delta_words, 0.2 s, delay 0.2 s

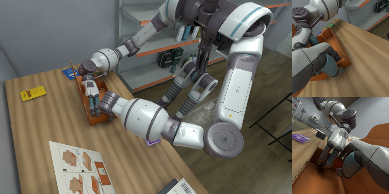R -178 709 518, 15 84 -51, 24 -53 -81, 38, tips 21 31 153, 30 94 156, 6 84 154. L -102 748 514, 5 99 -9, 46 -11 -88, 7, tips 21 -47 153, 29 -75 154, 6 -75 154. Base. Camera 1562, 10 73 68, 99 -14 0

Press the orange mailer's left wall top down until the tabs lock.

R left 1 down 14 near 1 tipaway 2 tipleft 1 close 16t500500500i499478496m500501500 L left 2 away 1 tipaway 0 close 7t502493498i500502499m500501500 B500500500
